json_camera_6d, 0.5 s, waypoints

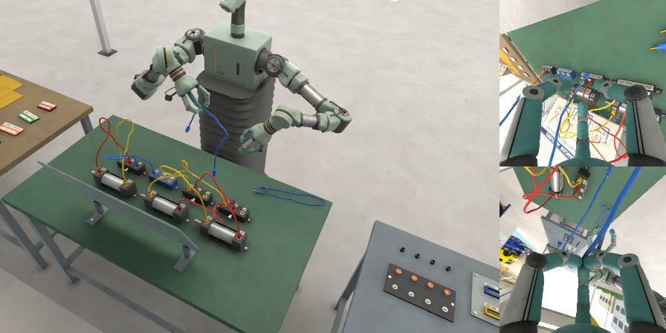R -180 -218 1350, 56 79 27, 53 -58 62, 3, tips 0 -10 133, 8 6 133, -6 5 132. L -23 -82 1487, -66 47 59, 74 53 41, 40, tips 0 28 146, 24 -14 146, -24 -14 146. Base. Camera 1234, 6 -70 -71
{"right": {"position": [-0.180, -0.218, 1.350], "rotation": [-0.642, 0.201, 0.740, 0.527, -0.585, 0.616], "gripper": 0.003, "thumb": [0.000, -0.010, 0.133], "index": [0.008, 0.006, 0.133], "middle": [-0.006, 0.005, 0.132]}, "left": {"position": [-0.023, -0.082, 1.487], "rotation": [0.113, -0.708, 0.697, 0.744, 0.526, 0.412], "gripper": 0.040, "thumb": [0.000, 0.028, 0.146], "index": [0.024, -0.014, 0.146], "middle": [-0.024, -0.014, 0.146]}, "base": [0.000, 0.000, 0.000]}

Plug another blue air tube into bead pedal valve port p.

{"right": {"position": [-0.180, -0.218, 1.350], "rotation": [-0.642, 0.201, 0.740, 0.527, -0.585, 0.617], "gripper": 0.000, "thumb": [0.000, -0.005, 0.130], "index": [0.003, 0.002, 0.129], "middle": [-0.002, 0.001, 0.129]}, "left": {"position": [-0.023, -0.082, 1.487], "rotation": [0.113, -0.708, 0.697, 0.744, 0.525, 0.412], "gripper": 0.040, "thumb": [0.000, 0.028, 0.146], "index": [0.024, -0.014, 0.146], "middle": [-0.024, -0.014, 0.146]}, "base": [0.000, 0.000, 0.000]}
